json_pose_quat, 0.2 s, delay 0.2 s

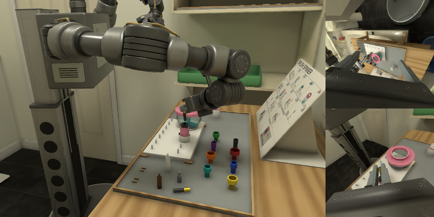R 469 -269 146, -50 73 -47, 83 56 0, 9. L 340 136 331, -6 -59 -80, 51 67 -53, 110. Base. Camera 420 -1072 440, -3 94 -35, 100 3 -2
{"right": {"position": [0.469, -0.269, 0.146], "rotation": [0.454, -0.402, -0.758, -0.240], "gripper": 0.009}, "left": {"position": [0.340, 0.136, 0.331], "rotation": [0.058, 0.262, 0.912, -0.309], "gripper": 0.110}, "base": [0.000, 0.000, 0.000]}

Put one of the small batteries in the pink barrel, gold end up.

{"right": {"position": [0.469, -0.269, 0.135], "rotation": [0.454, -0.402, -0.758, -0.241], "gripper": 0.006}, "base": [0.000, 0.000, 0.001]}
